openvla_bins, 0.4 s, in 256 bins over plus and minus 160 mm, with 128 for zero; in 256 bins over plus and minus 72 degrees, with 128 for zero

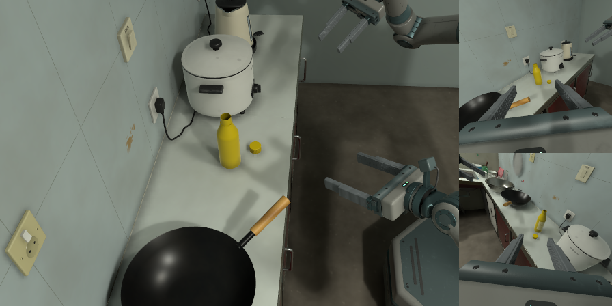R 306 -334 1442, -66 75 3, -66 -60 46, 64. L 268 41 1096, -62 -28 73, 75 -49 45, 104. Camera 1150, -8 -68 -73

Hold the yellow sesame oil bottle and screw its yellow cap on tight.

97 157 129 137 134 121 128 105 118 154 126 130 126 207
